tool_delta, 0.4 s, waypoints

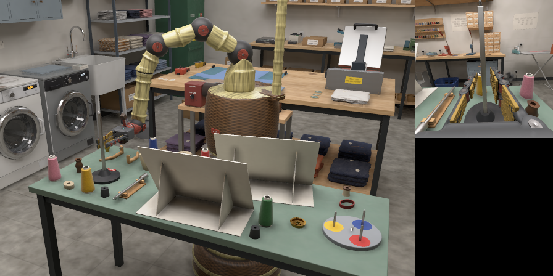R -458 643 1639, -39 0 -92, -92 0 39, 33. Base. Camera 805, 0 35 94, 100 -1 0

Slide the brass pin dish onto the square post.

R499499489500500500501
